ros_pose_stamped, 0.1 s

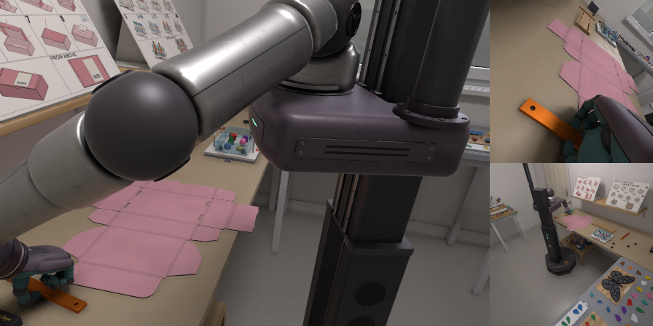R 516 59 776, 0 0 -100, -44 -90 0, 9, tips 18 28 106, 18 62 107, 6 44 72, -10 40 64, -21 39 58. Base. Camera 217 560 1294, -9 -90 -42, -99 7 7
pose: {position: {x: 0.5161, y: 0.0594, z: 0.7755}, orientation: {x: 0.974, y: -0.227, z: 0.001, w: 0.001}}
gripper: {position: 0.0092}
thumb: {thumb_x: 0.0176, thumb_y: 0.0284, thumb_z: 0.1062}
index: {index_x: 0.0182, index_y: 0.0616, index_z: 0.1073}
middle: {middle_x: 0.0062, middle_y: 0.0436, middle_z: 0.0724}
ring: {ring_x: -0.0096, ring_y: 0.0403, ring_z: 0.0645}
little: {little_x: -0.0214, little_y: 0.0390, little_z: 0.0582}
base: {forward: 0.0000, left: 0.0000, turn_left: 0.000}

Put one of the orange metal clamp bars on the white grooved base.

pose: {position: {x: 0.5161, y: 0.0594, z: 0.7752}, orientation: {x: 0.974, y: -0.227, z: 0.001, w: 0.001}}
gripper: {position: 0.0000}
thumb: {thumb_x: 0.0176, thumb_y: 0.0354, thumb_z: 0.1032}
index: {index_x: 0.0192, index_y: 0.0536, index_z: 0.1043}
middle: {middle_x: 0.0062, middle_y: 0.0436, middle_z: 0.0694}
ring: {ring_x: -0.0096, ring_y: 0.0403, ring_z: 0.0615}
little: {little_x: -0.0203, little_y: 0.0389, little_z: 0.0562}
